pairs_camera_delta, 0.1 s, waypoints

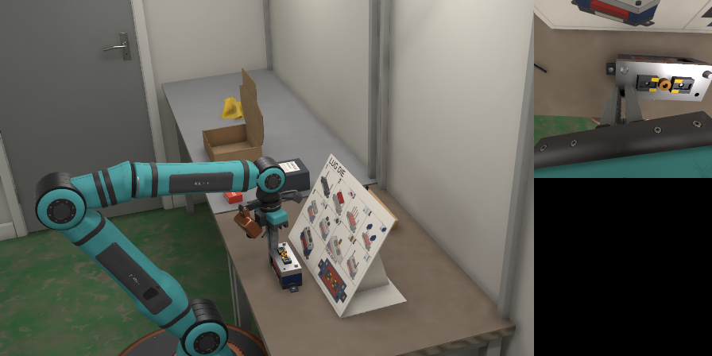R 17 190 1892, 7 89 46, 52 36 -78, 8. Base. Camera 1108, -6 -89 -46

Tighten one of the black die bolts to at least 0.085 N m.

position x=+0 y=-1 z=-1 rotation rx=+0.0 ry=-0.1 rz=+0.0 grip=+10 | base forward=+1 left=+0 turn_left=+0.0
